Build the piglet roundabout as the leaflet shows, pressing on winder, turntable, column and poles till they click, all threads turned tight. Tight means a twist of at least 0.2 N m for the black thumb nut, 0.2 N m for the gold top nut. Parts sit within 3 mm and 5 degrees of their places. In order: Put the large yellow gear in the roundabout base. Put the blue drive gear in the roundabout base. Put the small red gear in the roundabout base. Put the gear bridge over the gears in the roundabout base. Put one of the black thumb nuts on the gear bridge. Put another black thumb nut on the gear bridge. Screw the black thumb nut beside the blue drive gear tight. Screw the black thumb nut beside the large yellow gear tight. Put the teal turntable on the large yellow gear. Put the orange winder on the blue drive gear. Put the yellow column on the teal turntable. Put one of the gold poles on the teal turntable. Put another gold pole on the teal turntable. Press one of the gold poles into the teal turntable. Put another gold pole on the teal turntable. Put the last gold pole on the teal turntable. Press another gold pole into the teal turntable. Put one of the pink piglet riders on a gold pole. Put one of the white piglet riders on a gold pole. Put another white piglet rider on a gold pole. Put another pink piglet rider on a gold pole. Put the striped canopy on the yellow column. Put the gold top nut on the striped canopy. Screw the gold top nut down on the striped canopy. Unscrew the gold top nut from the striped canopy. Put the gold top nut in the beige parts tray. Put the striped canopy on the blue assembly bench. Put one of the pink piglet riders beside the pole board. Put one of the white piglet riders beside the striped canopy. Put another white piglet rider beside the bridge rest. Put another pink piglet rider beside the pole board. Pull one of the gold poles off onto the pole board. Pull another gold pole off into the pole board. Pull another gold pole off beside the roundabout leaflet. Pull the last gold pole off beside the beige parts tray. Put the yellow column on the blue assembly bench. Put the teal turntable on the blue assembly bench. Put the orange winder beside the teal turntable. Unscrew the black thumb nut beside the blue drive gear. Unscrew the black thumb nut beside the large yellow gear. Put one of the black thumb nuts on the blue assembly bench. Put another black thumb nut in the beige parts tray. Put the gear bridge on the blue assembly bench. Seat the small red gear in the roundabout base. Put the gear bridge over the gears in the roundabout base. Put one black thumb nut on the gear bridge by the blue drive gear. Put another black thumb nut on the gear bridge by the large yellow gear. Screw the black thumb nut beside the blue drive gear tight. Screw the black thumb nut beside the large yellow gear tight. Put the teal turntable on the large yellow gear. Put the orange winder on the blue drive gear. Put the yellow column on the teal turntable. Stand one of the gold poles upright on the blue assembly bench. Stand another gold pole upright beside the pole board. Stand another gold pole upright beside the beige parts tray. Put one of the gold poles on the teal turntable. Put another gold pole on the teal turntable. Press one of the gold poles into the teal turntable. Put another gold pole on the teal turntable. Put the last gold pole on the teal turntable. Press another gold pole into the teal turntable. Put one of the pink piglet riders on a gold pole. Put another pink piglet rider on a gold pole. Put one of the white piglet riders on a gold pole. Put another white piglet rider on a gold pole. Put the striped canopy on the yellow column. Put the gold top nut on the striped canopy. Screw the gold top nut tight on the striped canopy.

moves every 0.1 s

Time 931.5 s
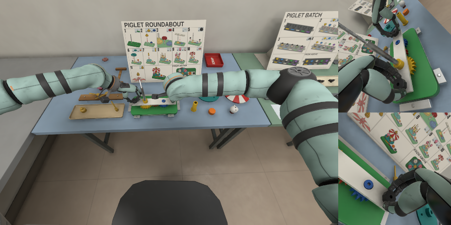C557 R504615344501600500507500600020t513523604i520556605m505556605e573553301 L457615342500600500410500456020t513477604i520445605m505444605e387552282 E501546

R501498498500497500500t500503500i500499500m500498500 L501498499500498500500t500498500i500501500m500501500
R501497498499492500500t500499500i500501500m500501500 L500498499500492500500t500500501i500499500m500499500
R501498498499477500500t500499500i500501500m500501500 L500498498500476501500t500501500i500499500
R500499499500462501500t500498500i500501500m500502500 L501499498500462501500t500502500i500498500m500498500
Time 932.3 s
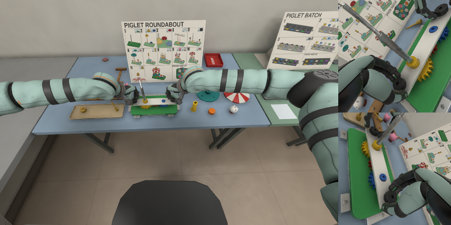C557 R504615343502600500427502568028t513519604i520559605m505560606e586552298 L457615342500600499478499402028t512481604i520440606m505439605e388551284 E501546

R501498501500452501500m500501499 L501498500501451501500i500499500m500501500
R501498501500450501500t500499500 L501499499501449501500t500501500m500501500
R500498499499457502500 L501498499500458501500m501500501
R499498498499477502500i500501500 L501497499500479501500
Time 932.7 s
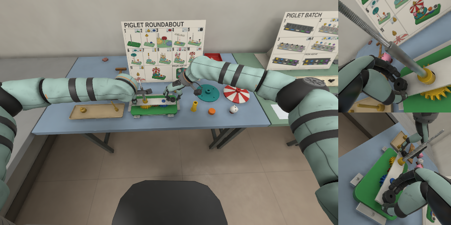C557 R504615344501600501400501504029t513519604i520560605m505561605e582559298 L457615342501600500547499412029t512481604i520439606m505440605e399553292 E501546

hold
L500499497500499501500
L500499498
hold
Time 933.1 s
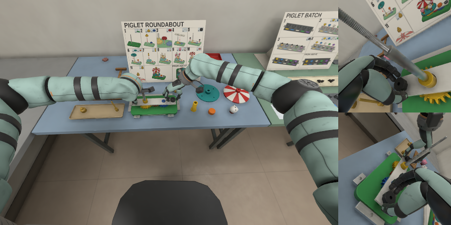C557 R504615344500600500400500499030t513518604i520561605m505561605e581560298 L457615342500600500551500414030t512482604i520439606m506439606e401553294 E501546

hold
Rt500501501i500497500m500499501 L501499499t500498500i500503500m500503500
Rt500504501i500494500m500496501 L501499499499500501500t500495500i500506500m500506500
Rt500504500
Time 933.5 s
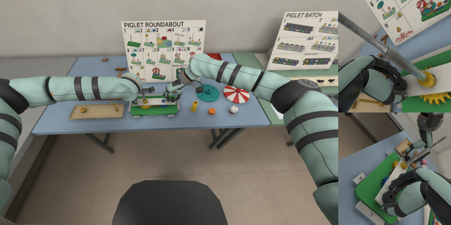C557 R504615344500600500400500499028t513519605i520559606m505560606e581560298 L457615342500600499551500414026t512480604i520442606m506442606e401553294 E501546

R501499499500504500500t500505500i500495500m500494500 L501498499500504500500t500496500i500504500m500504500
R501499500500523500500t500505499i499498499m500498499 L501498499500523499500i499502499m500502499
R501499499500543499500t501508498i499496499m500497498 L500499498500543499500t501492498i499504499m500504498e472500480
R500498498500549500500t501510497i499495498m500496498 L500498498500549500500t502487496i499507498m500506497
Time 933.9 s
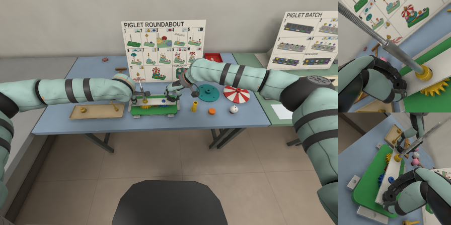C557 R504615344502600500405502533021t512523605i520556605m505557605e585555297 L457615342500600499520499402021t513478605i520444605m506444605e395553289 E501546

R500498497500548501500t501511497i499494498m500495498e503489500 L500498498500549500500t501488496
R500498498500548500500t502512497i499493498e496506501 L500499498500549499500t500488497i499509498m499508498
R500498499501549500500m500494498 L501499498500549499500
R500497499502549500500 L500498498500549499500
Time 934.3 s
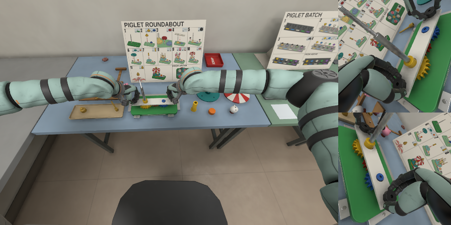C557 R504615343501600498452502588020t511524604i521555605m505557605e584553298 L457615341498600499448498414019t513476604i520445605m505444605e386550282 E501546

R500497499501547500500t503511497 L500498499500547499500m500508497
R500497499501541499500 L500498500500541499500e504513503
R500497499501524499500 L501498500500524499500
R501497499501508499500 L501498499500508499500
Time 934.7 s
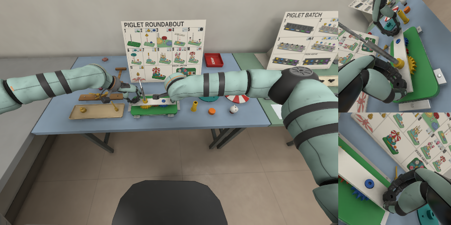C557 R504615343500600500506500600020t512524604i521555605m505556605e574553301 L457615342499600500411499455019t514477604i521445606m504445605e387552282 E501546

R501497499
Rt503510498i499495499m500496499 Lt499487496m501506498
Rt502505499i499497499m500498499 Lt499491498i499505499m501504499
R501498499500497500500t501502500i500499500m500499500 L501498499500497500500t500497500i500501500m500501500
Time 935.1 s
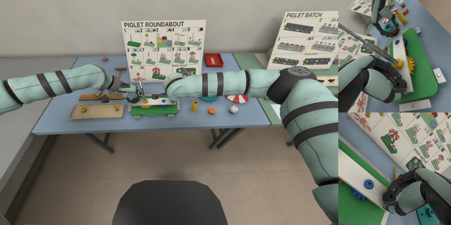C557 R504615344500600500507500600020t512523604i521555605m505556605e573553301 L457615342499600500410500456019t514477604i521445606m505445605e387552282 E501546

R501498499500491500500t500499500i500501500m500501500 L501498499500490500500t500501500i500499500m499500500
R501498499500475500500m500501500 L500499499500475501500t500501500i500499500m499499500
R501498499500461500500t500499500i500502500m500502500 L501499498500461501500t500502500i500498500m500498500
R501498499500454501500t500498500i500503500m500503500 L502498498500454500500t500502500i500498500m500498500
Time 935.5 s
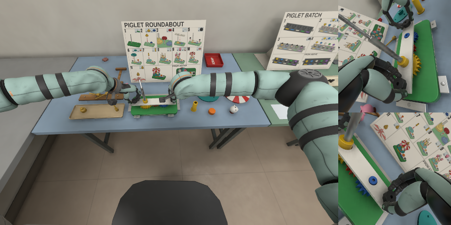C557 R504615344501600500472501596024t512521605i521557605m505558605e580554299 L457615342499600499431498428023t513479605i521443606m504443606e386549282 E501546

R502499499499451501500t499497500i500503500 L501498499501451500500t500504499i500496499m500496499
R502499499500451501500 L500498500502451500500t500503500
R501498500500451501500t500498500 L501497500501451500500
R501498501500451501500 L501498499500450500500i499499500
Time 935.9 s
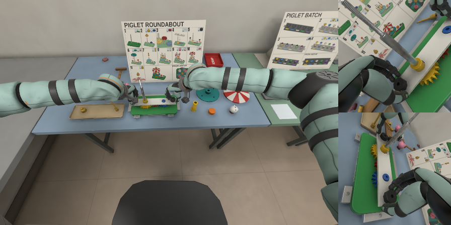C557 R504615344502600500414502552029t512519605i521560605m505560605e586553297 L457615342500600499498499400030t513482604i521439605m504439605e391552286 E501546

R500498500500450501500i499501500 L501499499500449501500m501500500
R499498499500460502500 L501498499501460502500
R499498498499480502500 L501497499501481502500t499500500
hold
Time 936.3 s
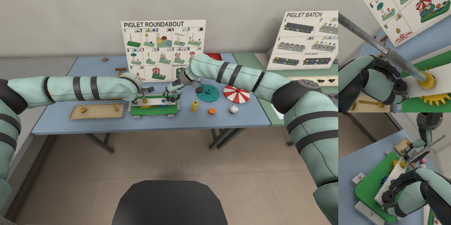C557 R504615344500600500400500499030t512518605i520561605m505561605e581560297 L457615342500600500551500414031t513483605i520439605m505439605e401553293 E501546

L500499497
hold
R501498499
Rt501504500i500497500m501497500 Lt500496500i500502500m500502500
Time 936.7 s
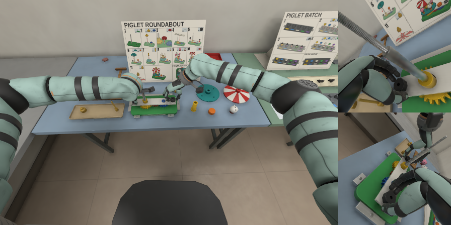C557 R504615344500600500400500499030t512518605i520561605m505561605e581560298 L457615342500600500551500414031t513483605i520439605m505439605e401554294 E501546

Rt501506500i500495500m501495500 Lt500494500i500504500m500504500
R501498499501500500500i500495500m500495500 L501498498499500500500i500504500m500504500
Rt500501500i500499500m500499500 Lt500495500i500504500m500504500
R500499499500504500500t500505499i500499500m500498499 L500498499500504500500t500498499i500499500m500499500
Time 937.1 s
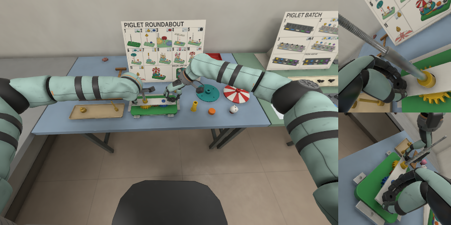C557 R504615344500600501400500499023t513522605i520557606m505557606e581560298 L457615342500600499551499414023t513478605i520443605m505442605e402553294 E501546

R500499500500523499500t501509497i500496499m500496498 L500499499500523500500t500494498i500502499m500502499
R501499500500543499500t501512497i499495499m500495498 L500499498500543500500t501489497i499504499m500504498
R500498498500549500500t501511497i499495498 L499498498500549500500t501487496i499506499m500506498
R499498497500547500500t501511497i499494498m499495498e502486501 L499498499500549499500t500488497
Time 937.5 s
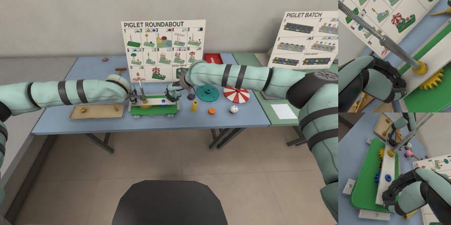C557 R504615344502600500413501550020t512524604i520557605m506556605e586552298 L457615341499600499502499400020t514476604i520443605m505442605e392554287 E501546

R499499498500547500500t502513497i499492498m499493498 L500499499500549499500i499506499m500507498
R500498499501549501500 L500498499500549499500
R500498499501549501500i499493499 L500498499500549499500t499489497
R500498499501548500500 L500498500500547499500
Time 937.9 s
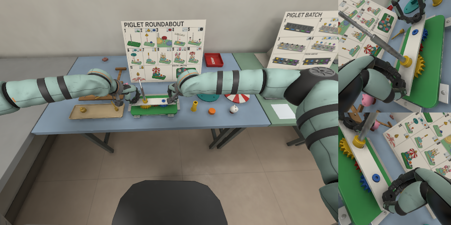C557 R504615344500600499468501595020t512523604i520556605m505556605e581552299 L457615341498600499433498426020t513476604i520444605m505443605e386550281 E501546

R500498499501542499500 L500498500500541499500e505510504
R500498500500524499500 L501498500501524499500
R500498500500508499500 L501498500500508499500
hold
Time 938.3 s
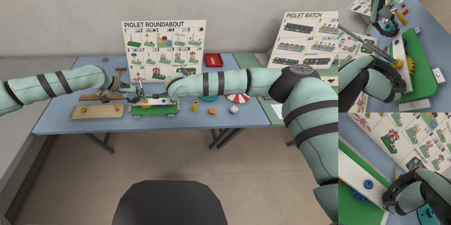C557 R504615344500600500507500600020t511523605i520556605m505555605e574552301 L457615342499600500410499457020t514476604i520444605m505444605e387553282 E501546

L502498499t498490498i500504499m500505499
Rt502510498i500496499m500496499 L501498499500499500500t499492498i500503499m500503499
R500498499500497500500t501503500i500499500m500499500 L501498499500497500500t500497500i500501500m500501500
R500498499500490500500t500499500i500501500m500501500 L501498499500490500500t501500500i500499500m500499500
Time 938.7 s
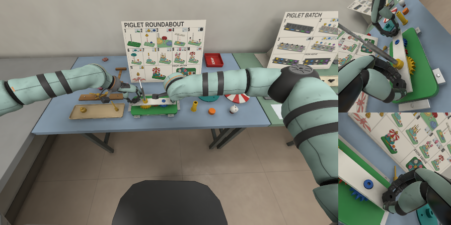C557 R504615344500600500505500600021t511522605i520556606m505556605e574552301 L457615342499600500411499455021t513477605i520444605m505443605e387552282 E501546

R501498499500474500500t500499500i500502500m500501500 L501499499500474501500t500501500i500498500m500499500
R501499499500459500500t500498500i500502500m500502500 L501499499500459501500t500501500i499497500m500498500
R502499499500452500500t500498500i500503500m500503500 L502498498501452500500t500502500i499497500m500497500
R502498498500449500500t500496500i500504500m500505500 L501498499501449500500t500503499
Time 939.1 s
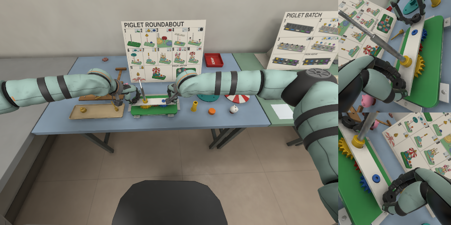C557 R504615344501600500453501588025t511520605i520558606m505558606e583553298 L457615341499600498447498415025t513479605i519441605m505440605e386550282 E501546

R501499499500449501500t501497500i500503500 L500498500501449500500m500498499
R501499501499451501500m500502500 L500498500501451500500t500502500m500499500
R501498501500451501500 L501498499501450501500t500502500
R501498500500450501500m501499500 L501498499501449501500i501500500
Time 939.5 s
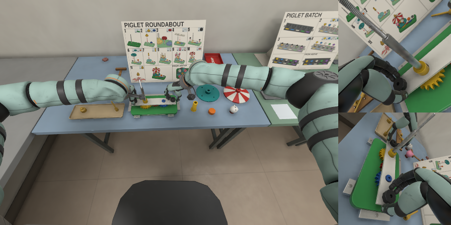C557 R504615344502600501405502531031t512518605i520561606m505562606e585555298 L457615342501600499521499402030t513481604i519440605m505439605e394554289 E501546

R500498498499463502500 L501498499501464502500
R499498497499484502500 L501498498500485502500t499500500
Li500499500
R500498498
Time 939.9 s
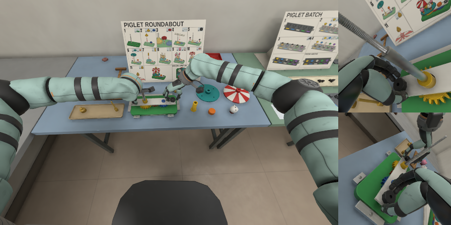C557 R504615344500600500400500498031t512518605i520561606m506561605e581560298 L457615341500600500552500414030t513482604i520440605m505439605e401554293 E501546

hold
hold
hold
R501499500
